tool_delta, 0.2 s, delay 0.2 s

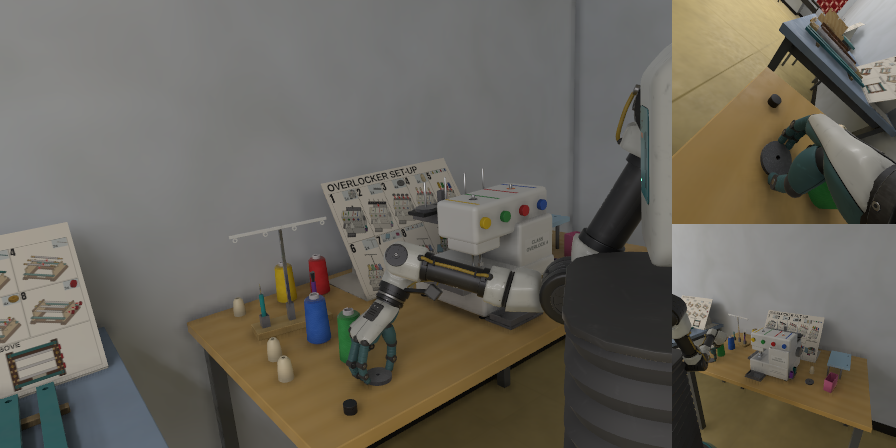R 26 541 903, -1 100 -1, -84 -2 -54, 46, tips 15 15 124, 23 77 126, 6 76 125, -10 41 57, -21 41 52. Base. Camera 1277, -3 25 97, 99 10 0

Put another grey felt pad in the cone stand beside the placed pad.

R506480443501500503485t501514498i499493499m500492498r499501499l500501499
